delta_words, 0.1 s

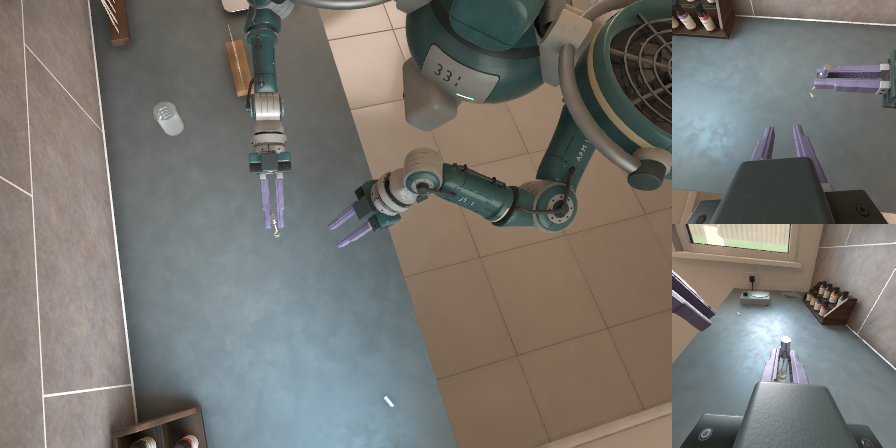R -72 799 268, 8 34 -94, -100 0 -9, 14. L 57 767 237, -51 84 -19, -42 -5 91, 27. Camera 931, 6 95 32, 100 -7 0

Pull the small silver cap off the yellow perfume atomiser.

R right 0 close 14 L left 50 up 10 away 25 tipnear 3 cw 5 tipleft 4
